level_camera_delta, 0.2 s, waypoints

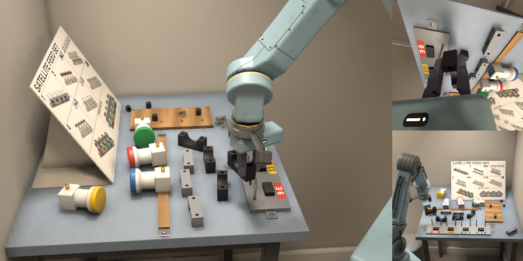R 96 568 836, -1 100 0, -89 0 -47, 23. Base. Camera 692, 0 49 87, 100 1 0

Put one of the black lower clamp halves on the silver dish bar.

R516502533500537500491 B500500500
